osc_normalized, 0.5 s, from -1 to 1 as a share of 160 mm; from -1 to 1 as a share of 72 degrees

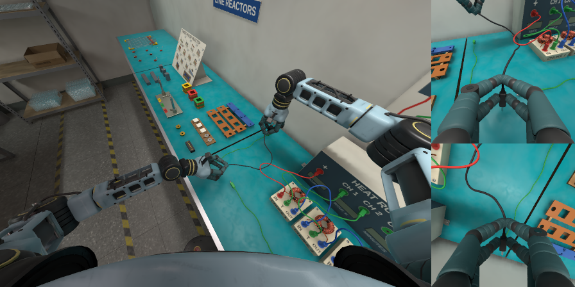R 558 -233 162, -1 2 -100, 59 81 2, 0, tips 19 -1 130, 19 8 131, -19 11 130, -19 -11 130. L 412 -30 90, 27 -82 -50, -96 -28 -6, 0, tips 18 3 130, 19 -5 131, -19 -11 131, -19 10 130. Base. Head 0 53. Camera 129 0 630, 60 0 -80, 0 -100 0

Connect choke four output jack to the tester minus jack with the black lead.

[-0.204, 0.376, 0.381, 0.001, -0.023, 0.239, 1.00, 0.000, 0.000, 0.000, 0.000, 0.000, 0.000, 0.000, 0.000, 0.000, 0.000, 0.000, 0.000, -0.441, -0.057, 0.149, -0.327, -0.116, 0.249, 1.00, 0.000, 0.000, 0.000, 0.000, 0.000, 0.000, 0.000, 0.000, 0.000, 0.000, 0.000, 0.000, 0.000, 0.000, 0.000, 0.000, 0.000]
